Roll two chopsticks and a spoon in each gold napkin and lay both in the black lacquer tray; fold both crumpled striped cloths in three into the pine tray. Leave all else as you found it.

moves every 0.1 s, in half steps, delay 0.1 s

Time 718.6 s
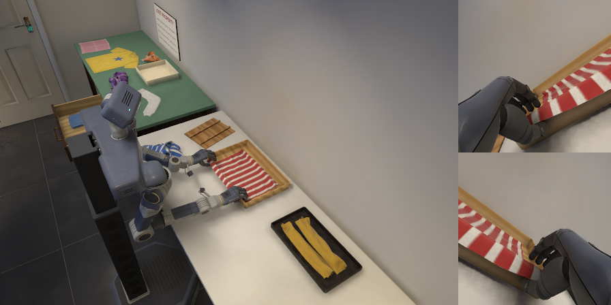C541 R516825534559573534563432537032t515521625i521568625m504568626r487566621l472568609e403805468 L476826600559573534437568463028t515475624i521433625m504432625r487434622l472431610e354795596

R491488494t500502500i500497500m500496500r500499500l500499500 L491488492t500492498i500505499
R491490494t499501501i500498501 L489490492t500502500i500499500m500499500r500501500l500501500
R491492492t500502500i500499500m500499500r500498500l500498500 L489490494t500498500i500501500m500500501r500501500l500501500
R491494492t500501500i500499500m500499500r500500501l500501500 L491494494t500503502i500500501m500502501r500498500l500498500
R491496494t500503499i500497499m500498499r500495500l500495500 L493496493t500499500i500501500m500501500r500501500l500501500
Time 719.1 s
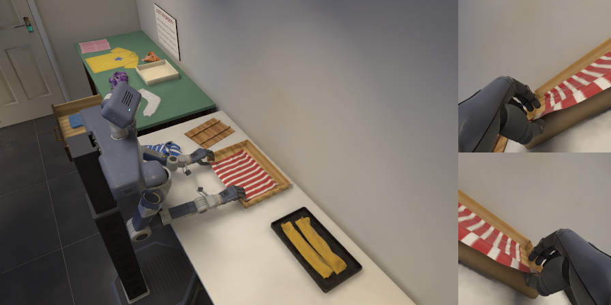C541 R513823533559573534563432537020t515530624i521564625m504565625r487564621l472566609e400804467 L474823599559573534437568463020t515469623i521436625m504433625r487437622l472436610e352793597

R495496495t500509498i500495499m500496499 L495496495t500502501i500500501m500502500r500498500l500498500
R496496497t500502500i500499500m500499500l500496500 L494496497
Rt500506499i500498500m500499500 L496498497
Rt500494502i500503501m500502501r500505500l501505500
hold
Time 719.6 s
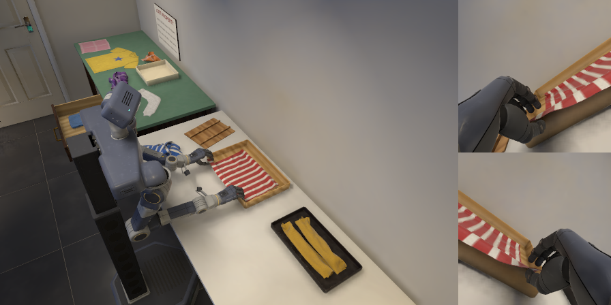C541 R512822533559573534563432537012t515536623i521561625m504563625r487560621l472562609e399803467 L473822598559573534437568463020t515471624i521436626m504436625r487435622l472433610e352793597

hold
hold
Ri500501500
R498500498 L498500498502500498500
R498504498503500496500 L498504498503500496500
R496510497505500493500 L498508498505500493500
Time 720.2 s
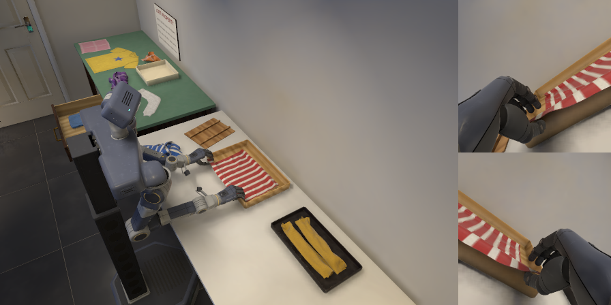C541 R512822533559573534563432537020t515529625i521564625m504564625r487565621l473566609e399803467 L473823598559573534437568463020t515471624i521436626m504436625r487435622l472433610e352793597

R497514495506500491500 L496512497506500491500
R499514496506500489500 L496512497506500489500
R502508498506500491500 L500506498506500491500
R504502501505500495500 L506502501503500492500
R506500503503500496500 L510500504
